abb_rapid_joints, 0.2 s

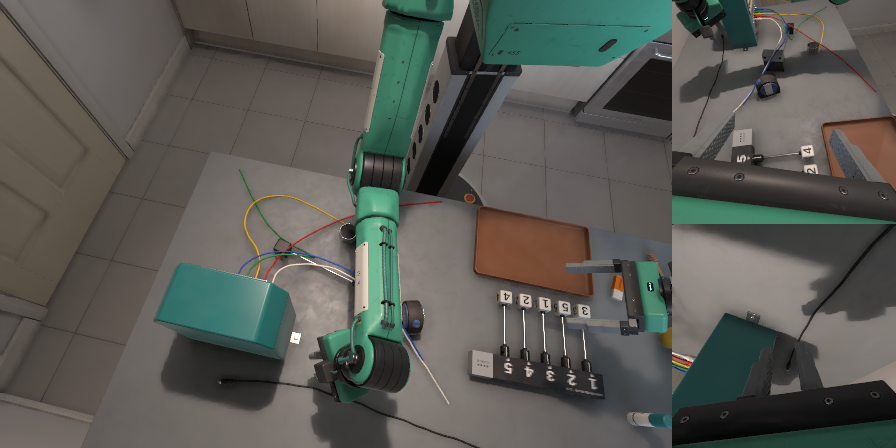R joints 28 7 1 73 -21 -103 60, 632 -416 887, -6 -45 -89, 93 30 -22, 26. L joints 27 24 -32 99 84 -83 101, 520 45 1008, -17 -79 -59, -90 37 -24, 110. Torso joints 798. Base. Camera 691 -404 1662, -42 3 -91, 0 100 3
T_ROB_R: MoveAbsJ [28.2,7.2,1.0,73.4,-21.5,-102.6,60.5], vmax, fine, tool0;
T_ROB_R: g_MoveTo 25.9;
T_ROB_L: MoveAbsJ [26.6,24.2,-32.3,98.8,83.7,-83.0,100.8], vmax, fine, tool0;
T_ROB_L: g_MoveTo 110.0;
Set_torso [798.2];
Set_base [0.0,0.0,0.0];

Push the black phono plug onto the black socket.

T_ROB_R: MoveAbsJ [30.7,6.1,4.4,69.9,-21.7,-100.7,66.8], vmax, fine, tool0;
